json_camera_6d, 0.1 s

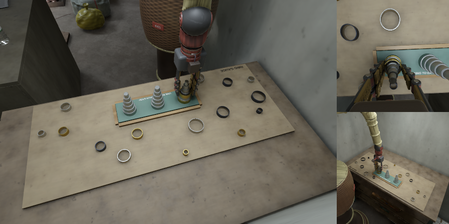R 64 -87 734, -3 57 82, -96 22 -19, 45. Camera 635, 3 -56 -83
{"arm": {"position": [0.064, -0.087, 0.734], "rotation": [0.288, 0.793, -0.537, -0.957, 0.223, -0.185], "gripper": 0.045}}

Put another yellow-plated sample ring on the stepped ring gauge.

{"arm": {"position": [0.064, -0.083, 0.739], "rotation": [0.288, 0.793, -0.537, -0.957, 0.222, -0.185], "gripper": 0.036}}
